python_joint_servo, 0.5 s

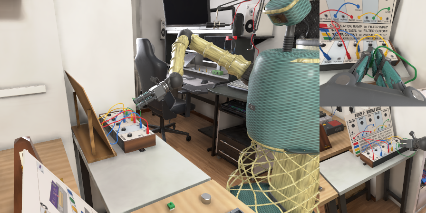R joints 126 41 49 127 28 54 117, 780 -101 121, 88 18 -44, 11 -98 -19, 10. Torso joints 466. Base. Camera 846 1029 471, -15 -94 -31, -99 16 -1
arm.servo_j([2.192, 0.723, 0.863, 2.214, 0.484, 0.945, 2.046])
arm.gripper.move(0.010)
torso.move(0.466)
base.move(0.000, 0.000, 0.000)

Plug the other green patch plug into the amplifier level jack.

arm.servo_j([2.054, 0.950, 0.874, 2.138, -0.096, 0.741, 2.053])
arm.gripper.move(0.000)
